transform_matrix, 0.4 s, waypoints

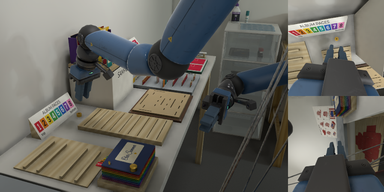R 201 71 110, -3 98 -18, 10 -17 -98, 13. L 647 107 97, 30 -2 -95, -7 -100 0, 19. Base. Camera -43 731 509, 51 -75 -42, -82 -57 0
right matrix: 0.995 0.098 -0.028 0.201 0.045 -0.173 0.984 0.071 0.091 -0.980 -0.177 0.110; gripper: 0.013
left matrix: 0.951 -0.074 0.300 0.647 -0.070 -0.997 -0.023 0.107 0.301 0.001 -0.954 0.097; gripper: 0.019
base: 0.000 0.000 0.000

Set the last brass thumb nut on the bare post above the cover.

right matrix: 0.995 0.097 -0.029 0.202 0.045 -0.172 0.984 0.071 0.090 -0.980 -0.176 0.109
left matrix: 0.966 -0.001 0.260 0.678 0.000 -1.000 -0.004 0.102 0.260 0.004 -0.966 0.052; gripper: 0.028
